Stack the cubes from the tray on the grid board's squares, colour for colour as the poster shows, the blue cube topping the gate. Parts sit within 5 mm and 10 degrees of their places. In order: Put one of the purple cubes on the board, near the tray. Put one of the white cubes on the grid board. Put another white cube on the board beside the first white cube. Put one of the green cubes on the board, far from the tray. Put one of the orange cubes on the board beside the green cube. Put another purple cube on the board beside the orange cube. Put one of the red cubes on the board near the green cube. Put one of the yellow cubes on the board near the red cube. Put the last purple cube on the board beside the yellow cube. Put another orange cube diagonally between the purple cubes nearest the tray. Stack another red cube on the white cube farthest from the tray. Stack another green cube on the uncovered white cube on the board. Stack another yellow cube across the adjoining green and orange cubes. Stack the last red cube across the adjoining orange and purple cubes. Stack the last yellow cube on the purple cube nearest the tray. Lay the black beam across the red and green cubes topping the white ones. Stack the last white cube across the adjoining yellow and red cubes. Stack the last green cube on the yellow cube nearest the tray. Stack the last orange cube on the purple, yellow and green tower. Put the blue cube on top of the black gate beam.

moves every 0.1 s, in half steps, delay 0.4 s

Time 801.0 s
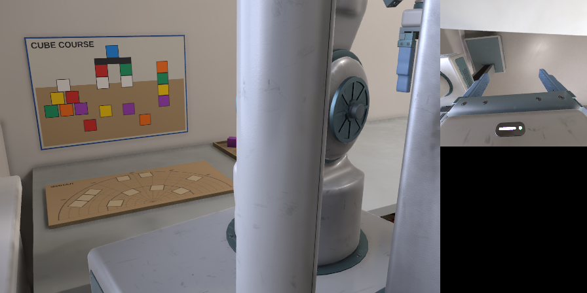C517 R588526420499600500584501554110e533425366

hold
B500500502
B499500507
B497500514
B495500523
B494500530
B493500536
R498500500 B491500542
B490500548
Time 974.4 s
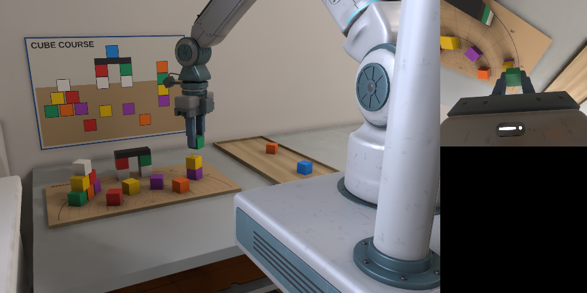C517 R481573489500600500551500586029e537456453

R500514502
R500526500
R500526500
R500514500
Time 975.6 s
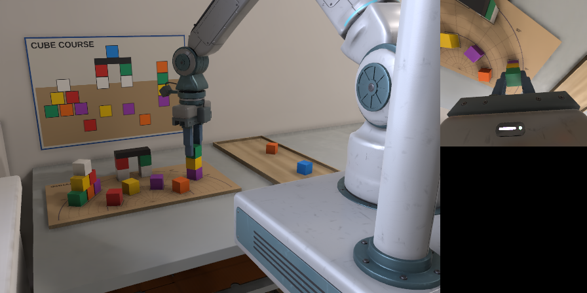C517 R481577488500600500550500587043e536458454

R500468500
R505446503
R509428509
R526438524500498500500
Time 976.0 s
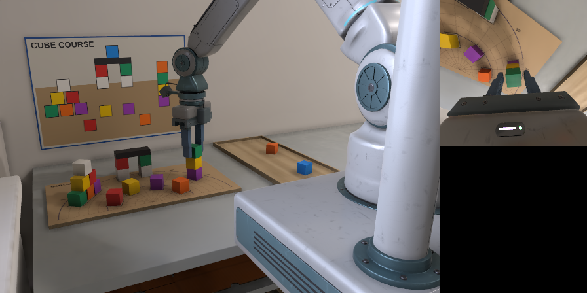C517 R481577488500600500550500587044e536458454

R552472549
R569504566500498500500e547514527
R574522572500496500500e546524535
R574528572500496500500
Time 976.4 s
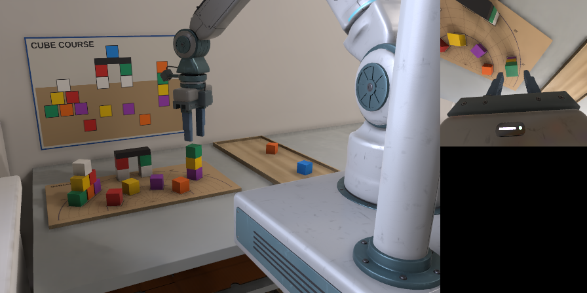C517 R483564491500600500550500587044e541452450

R571528570500496500500
R571528570
R573528570500498500500
R573530570500496500500
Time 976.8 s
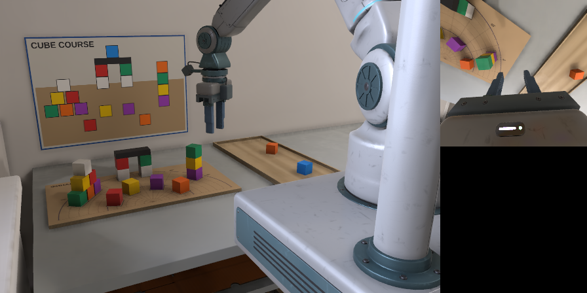C517 R499567505500600500548500588044e550456456

R573530570
R573528570502498500500
R571528570502498500500
R569528568500496500500
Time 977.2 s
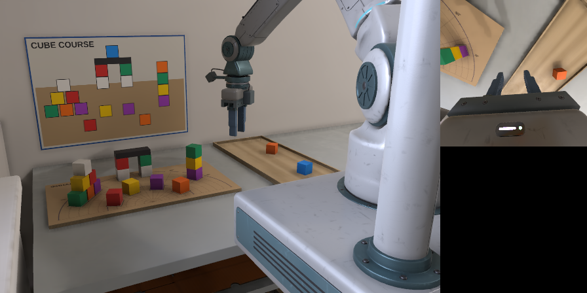C517 R514573520500600500545501589044e558464463

R567528565
R555524554502498500500
R540520538e521538517
R524514523
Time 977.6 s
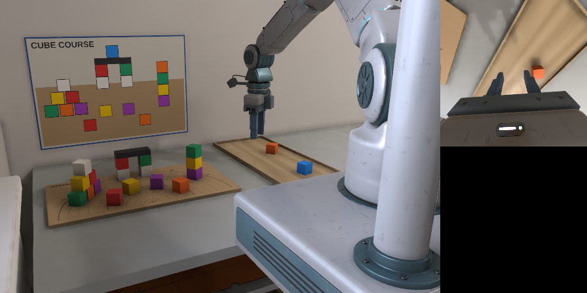C517 R530580535500600500543501590044e565474469

R512506510
hold
hold
hold
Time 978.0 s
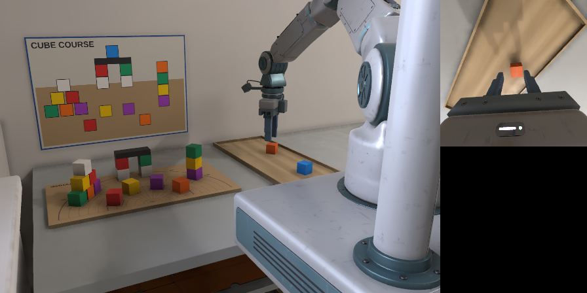C517 R539584544499600500543500590044e570482473

R500516500
R498532500500498498500
R498538500
R500532502500500500500
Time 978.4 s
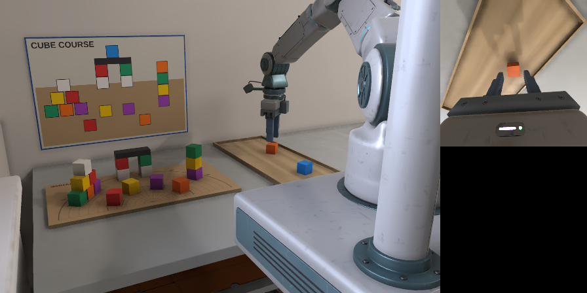C517 R539584544500600500543500590044e570482473

R502524500
R502516500
hold
R500502500
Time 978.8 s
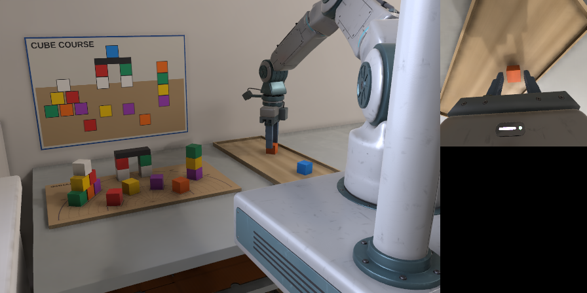C517 R539591544500600500542500591044e569486475

hold
hold
R500500500500500500460
R500500500500500500460
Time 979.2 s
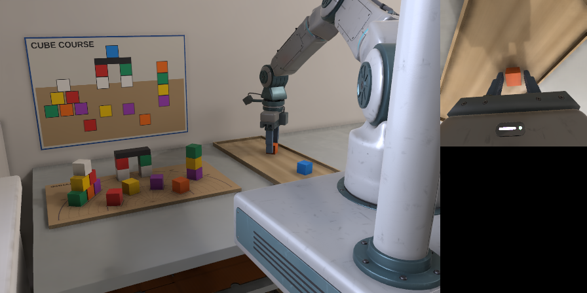C517 R539593544500600500542500591044e569488475

R500500500500500500471
hold
R497498496
R486492486
R471484472
R455472456500502500500
